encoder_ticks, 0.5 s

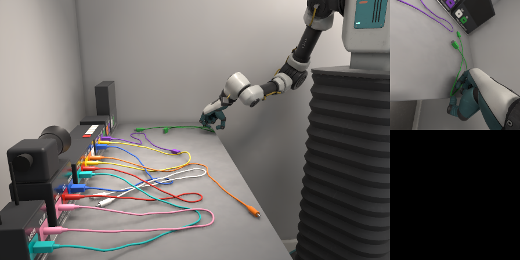R joints -22 32 110 -11 -85 69, 264 -475 797, -22 -13 -97, 50 -87 0, 11, tips 18 28 107, 17 66 108, 6 43 74, -10 40 66, -22 40 59. Torso joints 384. Base. Camera 1057 478 1132, -57 -78 -26, -81 59 0
1801,2412,3299,1927,1075,2836,11,18,28,107,17,66,108,6,43,74,-10,40,66,-22,40,59,384,0,0,2048

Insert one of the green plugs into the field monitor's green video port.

1786,2539,3419,2070,1108,3005,11,18,28,107,18,66,108,6,43,74,-10,40,66,-21,40,59,384,0,0,2048
